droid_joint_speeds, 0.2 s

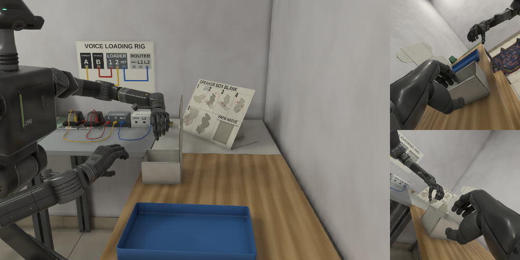R joints 13 45 -21 117 123 -41 -69, 386 -77 130, 22 78 -58, 17 56 81, 40, tips 14 20 124, 21 74 125, 4 74 125, -13 74 122, -27 77 109. L joints 39 72 -43 97 -33 54 94, 440 255 118, 19 -56 -80, -21 78 -59, 37, tips 15 -21 124, 21 -73 125, 4 -73 125, -12 -73 122, -27 -75 109. Torso joints 271. Base. Camera 769 -998 555, -13 94 -31, 99 14 0

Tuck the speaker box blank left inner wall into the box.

[0.00, 0.00, 0.00, 0.00, 0.00, 0.00, 0.00, 0.58, 0.000, 0.000, 0.000, 0.000, 0.000, 0.000, 0.000, 0.000, 0.000, 0.000, 0.000, 0.000, 0.000, 0.000, 0.000, -1.27, 0.33, 0.64, -0.20, 1.82, 0.20, -1.50, 0.58, 0.000, 0.007, 0.000, 0.000, -0.010, 0.000, 0.000, -0.010, 0.000, 0.000, -0.010, 0.000, -0.003, -0.009, 0.000, 0.000, 0.000, 0.000, 0.00]
